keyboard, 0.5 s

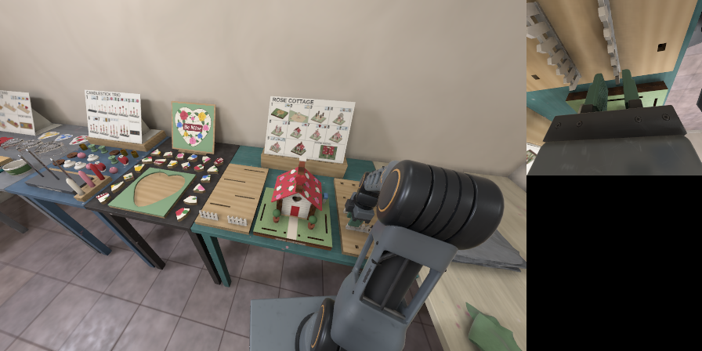R 348 574 396, 0 100 1, -22 1 -98, 26. Base. Camera 630, 0 66 75, 100 0 0

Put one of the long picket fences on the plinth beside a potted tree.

> a1 f20 s2 x26
